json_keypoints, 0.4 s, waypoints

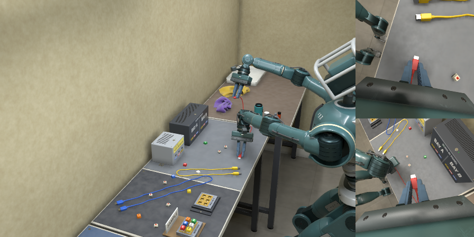R 618 -243 259, 11 50 -86, 97 -22 -1, 15. L 506 -42 15, -7 41 -91, 99 16 0, 15. Base. Camera -75 1617 1066, 45 -78 -43, -87 -49 -3
{"right": {"points": [605.3, -302.0, 362.7, 601.3, -238.7, 259.4, 635.2, -246.5, 259.1]}, "left": {"points": [514.3, -90.9, 124.3, 523.3, -38.9, 15.1, 489.0, -44.6, 15.1]}, "base": [0.0, 0.0, 0.000]}

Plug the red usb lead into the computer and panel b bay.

{"right": {"points": [584.1, -307.6, 343.0, 610.1, -243.3, 244.7, 627.4, -253.4, 244.7]}, "left": {"points": [492.8, -52.4, 203.6, 517.0, -3.6, 96.1, 497.4, 2.3, 96.4]}}
